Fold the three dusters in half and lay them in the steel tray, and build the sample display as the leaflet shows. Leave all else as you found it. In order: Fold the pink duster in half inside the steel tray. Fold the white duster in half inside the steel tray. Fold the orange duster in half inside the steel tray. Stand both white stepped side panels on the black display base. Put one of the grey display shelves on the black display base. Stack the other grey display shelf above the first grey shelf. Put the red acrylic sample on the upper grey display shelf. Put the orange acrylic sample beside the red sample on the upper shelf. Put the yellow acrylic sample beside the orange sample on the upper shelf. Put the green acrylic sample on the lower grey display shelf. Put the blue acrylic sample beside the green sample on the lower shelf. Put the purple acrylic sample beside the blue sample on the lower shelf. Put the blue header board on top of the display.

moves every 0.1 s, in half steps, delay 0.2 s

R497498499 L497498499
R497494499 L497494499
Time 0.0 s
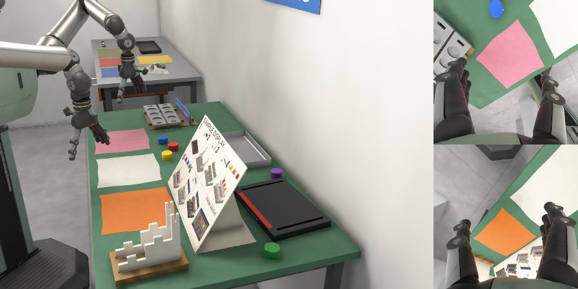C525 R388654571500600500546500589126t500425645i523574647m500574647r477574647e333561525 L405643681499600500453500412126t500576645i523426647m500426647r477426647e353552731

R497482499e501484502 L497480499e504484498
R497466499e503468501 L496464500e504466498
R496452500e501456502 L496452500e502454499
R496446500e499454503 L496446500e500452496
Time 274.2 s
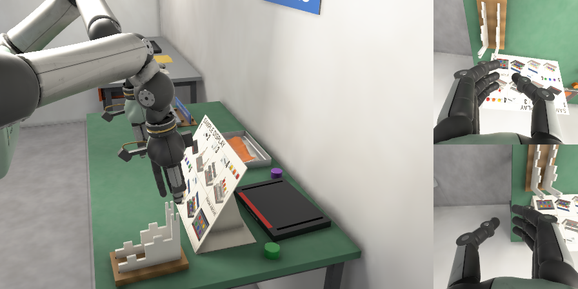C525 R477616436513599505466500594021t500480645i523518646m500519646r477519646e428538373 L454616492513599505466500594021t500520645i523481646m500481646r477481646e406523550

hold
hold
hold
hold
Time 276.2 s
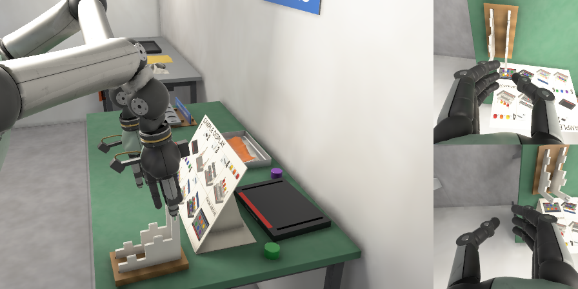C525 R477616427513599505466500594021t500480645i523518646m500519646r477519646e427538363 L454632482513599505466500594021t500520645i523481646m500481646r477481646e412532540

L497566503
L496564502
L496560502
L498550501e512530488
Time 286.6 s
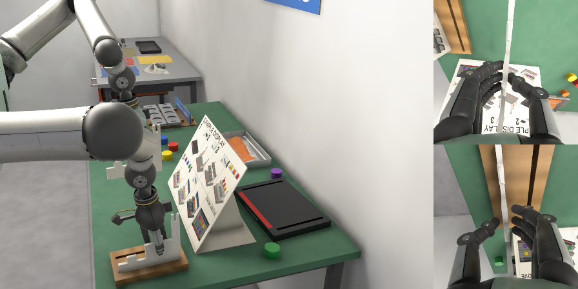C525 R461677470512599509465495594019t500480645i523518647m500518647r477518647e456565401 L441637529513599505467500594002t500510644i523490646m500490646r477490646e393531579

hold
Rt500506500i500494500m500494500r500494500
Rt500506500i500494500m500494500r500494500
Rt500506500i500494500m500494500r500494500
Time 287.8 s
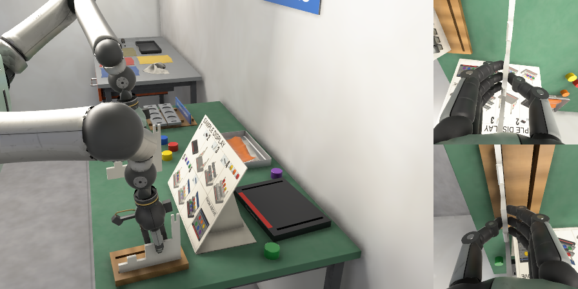C525 R462677470512599509465495594002t500489645i523508646m500509647r477509646e456565401 L441638529513599505467500594002t500510644i523490646m500490646r477490646e393531579

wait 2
R498494501
R498492501
R497488499
R497482499
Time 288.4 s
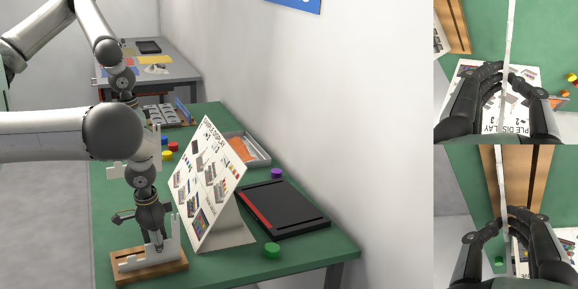C525 R461677470511599509465495594002t500489645i523509647m500509647r477509647e456565401 L441637529513599505467500594002t500510644i523490646m500490646r477490646e393531579

R497478499
R499472498
R499466498 L501494497
R501460497 L505488496497498499500
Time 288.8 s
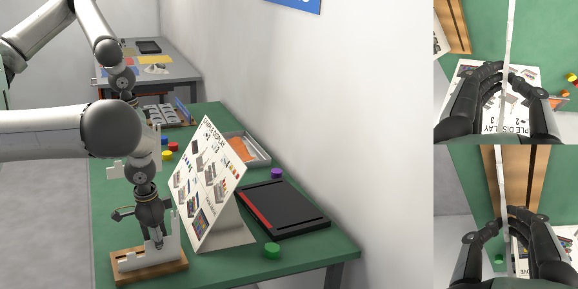C525 R461674470511599509465495594002t500489645i523509647m500509647r477509647e456563400 L441637529513599505467500594002t500510644i523490646m500490646r477490646e393531579

R502454495 L506482493
R503446492e489466485 L509480491497498499500
R504438489e485462482 L513476490497498497500
R504436489e485464481 L514474487495498498500
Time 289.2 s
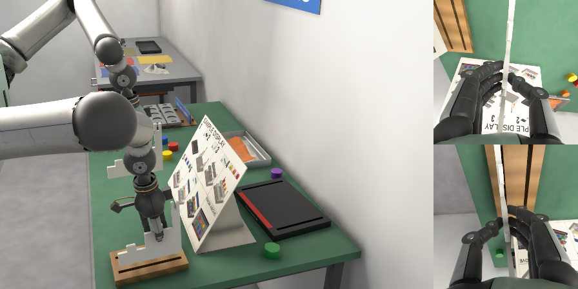C525 R462666469512599509465495594002t500489644i523509647m500509647r477509647e454559398 L442636529513599504466501594002t500510644i523490646m500490646r477490646e393530579

R504434489e484466479 L512472488495498498500
R508434488e484470479 L515470489
R515438484e482470480 L519470485497498499500
R522436481e480470476 L524468480
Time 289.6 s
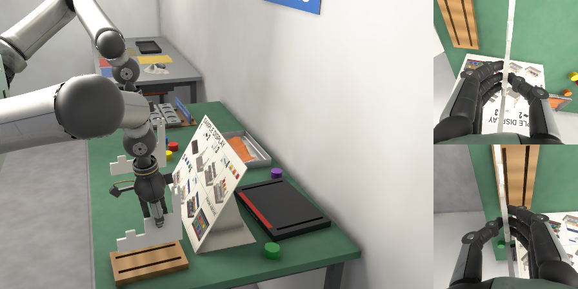C525 R463652467512599510465495594002t500489644i523509647m500509647r477509647e451550393 L446631526514599501465505593002t500510644i523490646m500490646r477490646e392529579

R530438480e481474478 L527466477
R538436476500498500500e480474481 L530462473499500498500
R541438475 L531462472
R543438474 L531462472
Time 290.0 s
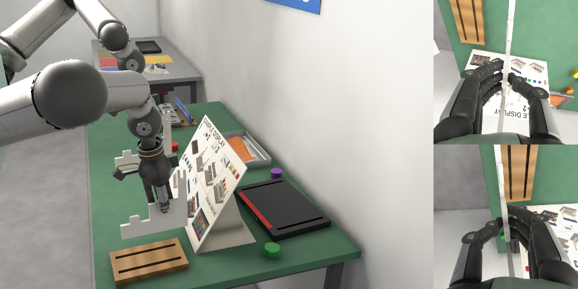C525 R468639463512599510465495594002t500489644i523509647m500509647r477509647e446544387 L451624522515599500464506593002t500510644i523490646m500490646r477490646e393526574

R544438476 L532462474
R546438475500498500500 L534460473e513484457
R544438476 L531462472e512486455
R543436474499498498500e484466507 L531460472e514490454
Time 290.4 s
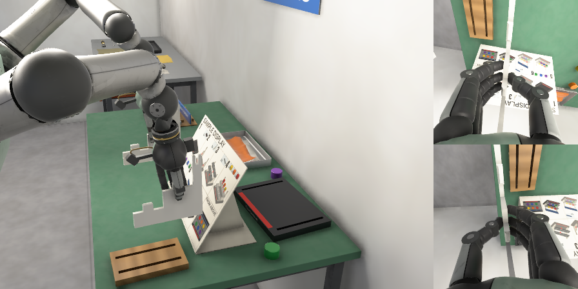C525 R478626457511599510464495593002t500489644i523509647m500509647r477509647e442540383 L459616516515599499464506593002t500510644i523490646m500490646r477490646e396524567

R543438474e481458515 L531462472e515492456
R542438476e486464517 L530462475e514492454
R537444479e493476519 L528466479
R531454481500498500500 L523472483
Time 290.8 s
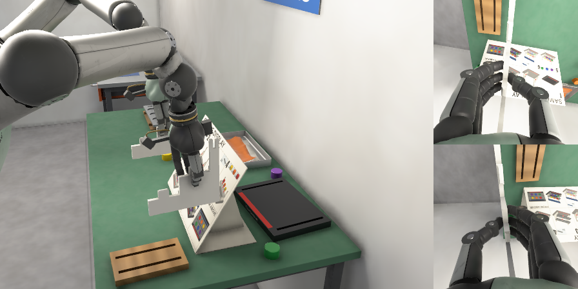C525 R488613451511599510463495593002t500489644i523509647m500509647r477509647e438533383 L467608510515599499464506593002t500510644i523490646m500490646r477490646e398520558

R523466487 L516478486
R513478494 L507484492
R504486498 L501492497
hold
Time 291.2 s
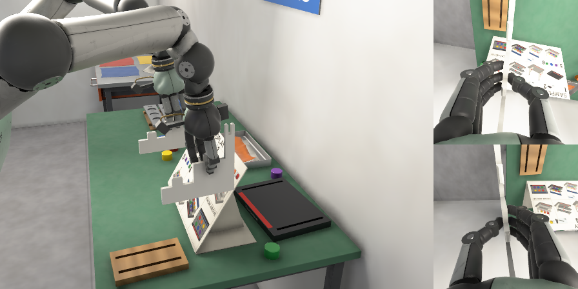C525 R496603447511599511462494592002t500489644i523509647m500509647r477509647e437529385 L473603506515599499464506593002t500510644i523490646m500490646r477490646e400519550

R496496502499500498500 Lt500482491m500513494r500513494
hold
hold
B505506500
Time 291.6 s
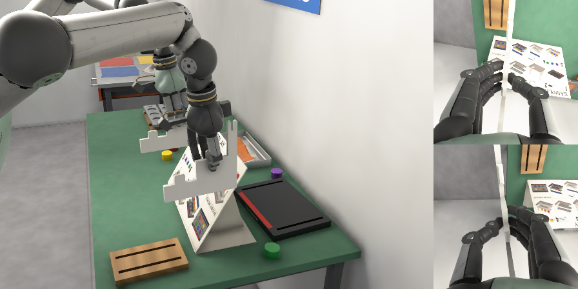C525 R497602447511599510462495592002t500489644i523509647m500509647r477509647e436528386 L473602505515599499464506593002t500510644i523490646m500490646r477490646e400519550

B515516500
B525527499
L504502518 B533535499
B537540500
